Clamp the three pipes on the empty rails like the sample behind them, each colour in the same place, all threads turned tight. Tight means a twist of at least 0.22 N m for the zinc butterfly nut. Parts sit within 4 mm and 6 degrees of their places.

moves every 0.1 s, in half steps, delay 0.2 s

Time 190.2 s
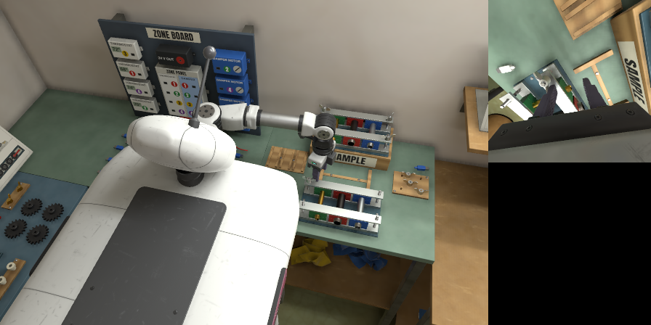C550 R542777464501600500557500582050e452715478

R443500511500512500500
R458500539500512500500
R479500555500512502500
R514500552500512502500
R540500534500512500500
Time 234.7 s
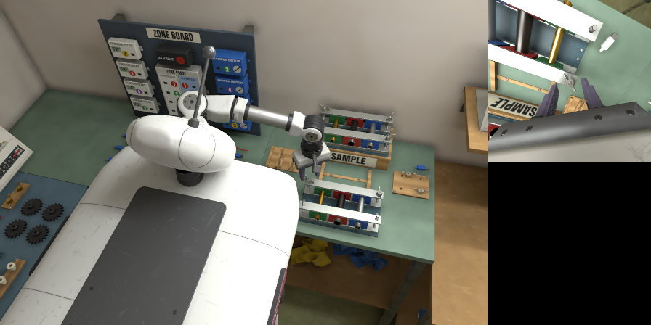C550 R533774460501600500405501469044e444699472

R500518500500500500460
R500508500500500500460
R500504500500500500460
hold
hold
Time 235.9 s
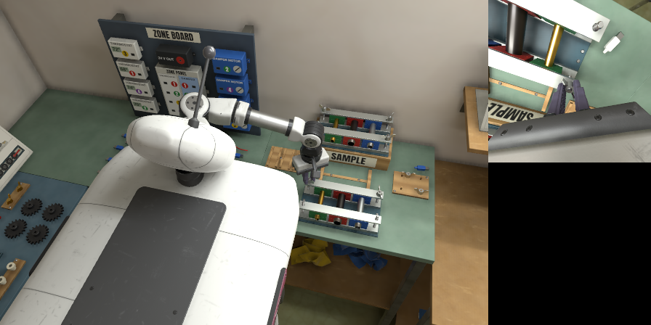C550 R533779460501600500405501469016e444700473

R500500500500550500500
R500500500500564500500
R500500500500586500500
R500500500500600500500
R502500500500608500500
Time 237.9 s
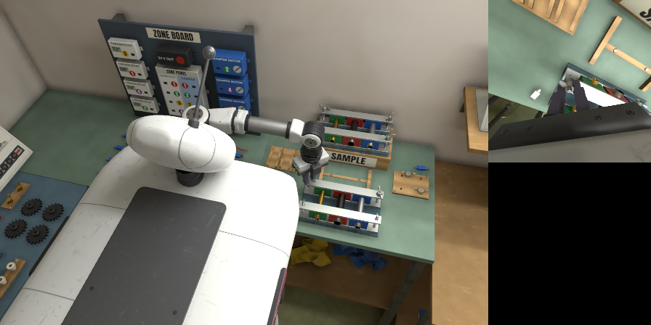C550 R533779460500600500596500528017e443716476

R502498500500540500500
R502498500500534500500e500512502
R502498500500530498500
R502498500500528498500
R502498500500522500500
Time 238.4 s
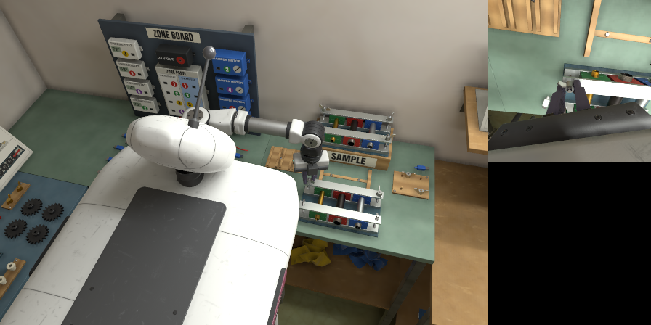C550 R533779460500600500600500502020e443719476

R502498500500518500500
hold
hold
R502498500500514500536
hold
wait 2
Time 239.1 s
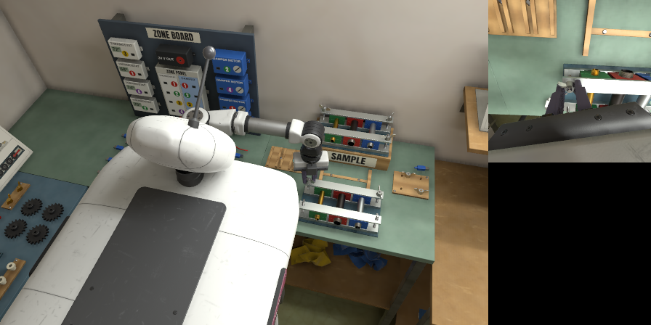C550 R533779460500600500600500499021e443719476

hold
hold
R498494500
R500482500
R500466500
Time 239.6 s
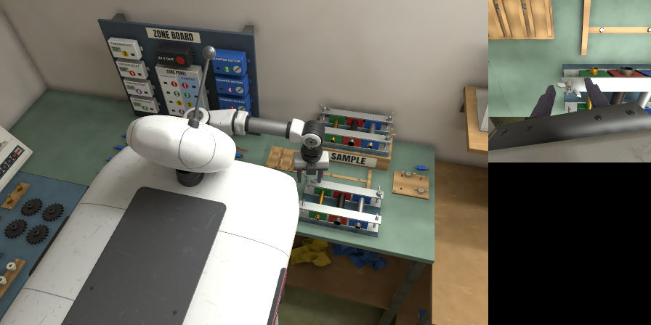C550 R533778461500600500600500493057e443719476

R500454500
R498454500
R500466500
R500480500
hold
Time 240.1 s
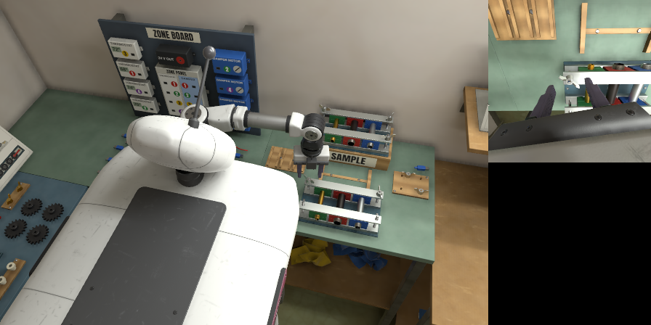C550 R533769460500600500600500492057e443714476

R500498500
hold
hold
B498498500
B495491500
B490482500
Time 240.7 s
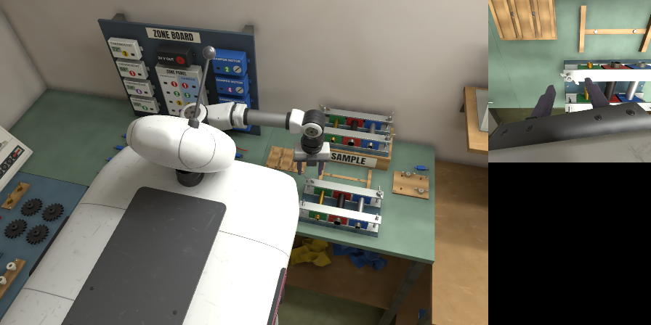C550 R533767460500600500600500493057e443713475

B486472500
B482466499
B481463499
B481465500
B483469500
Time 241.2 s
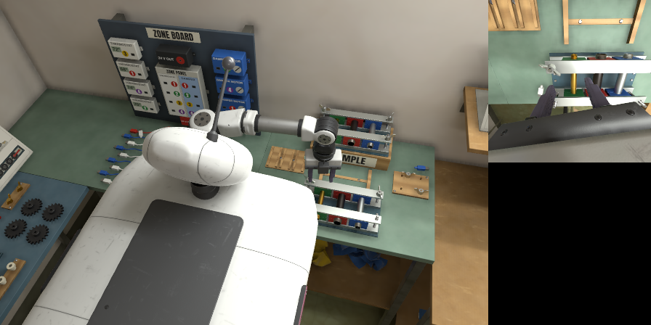C550 R544767449500600500600500492057e454713465

B487476500
B493485500
hold
hold
hold
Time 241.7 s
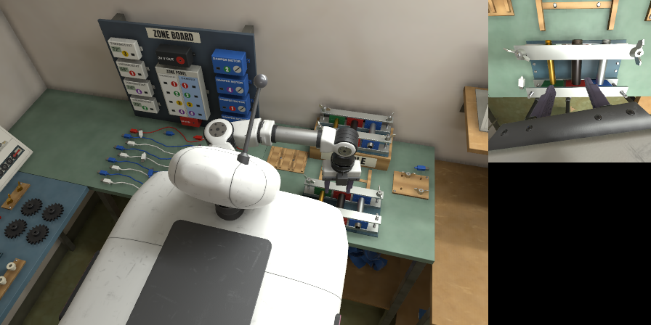C550 R553767441500600500600500492057e463713456

hold
hold
hold
hold
R511488504500494500500
R526478511500484500479
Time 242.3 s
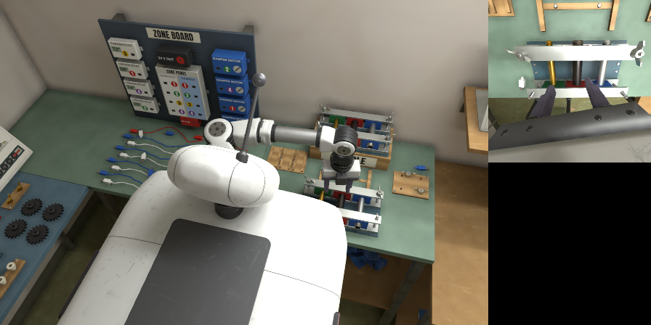C550 R553767441500600500600500492057e463713456

R554480525500468500500
R580494538500454500500
R597506544500446500500
R601512546500442500500
R603514547502440500500
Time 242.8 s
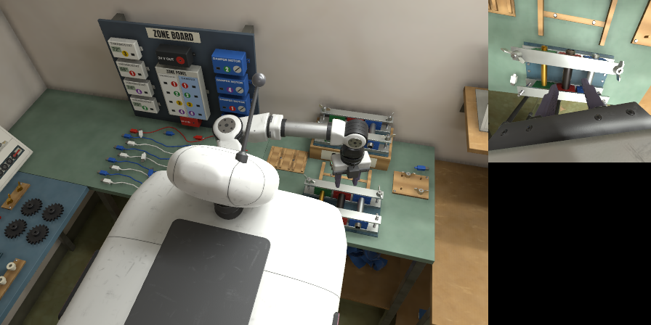C550 R565764447500600499598500518036e477710458

R603514547502440500500
R603514547502442498500
R603514547502442498500
R603516547502440498500
R603518547500440500500
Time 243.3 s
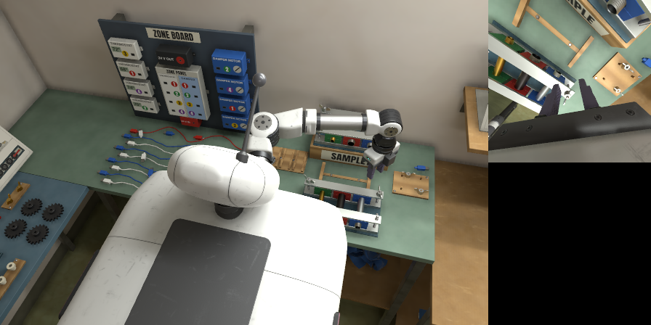C550 R591768458500600500577501564036e503711456

R603520547500442498500
R599528546502444498500
R581542536502454498500
R560556526502466500500
R533552517502480500500
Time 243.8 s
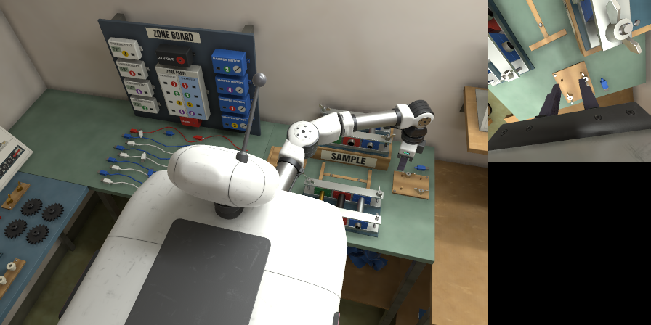C550 R617773469500600499536501593036e531717446

R515540509
R503522505502498498500
hold
hold
hold
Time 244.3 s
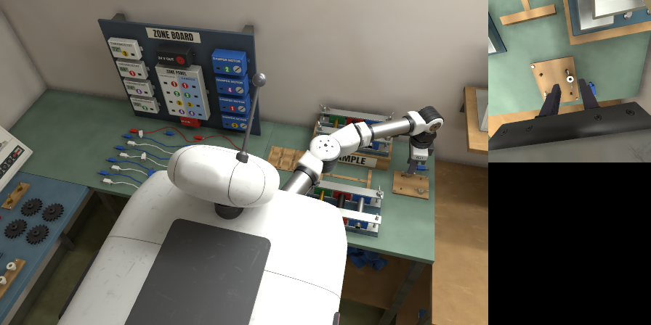C550 R623783472500600500524500597036e537722443

R500514500
R500528500
R500542500
R502544500
R500538500
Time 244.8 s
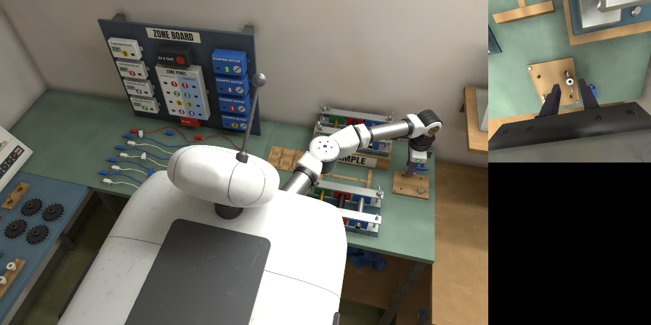C550 R623788472500600500524500597036e537724443

R500528500500498500500
R500516500
hold
hold
R500500500500500500465
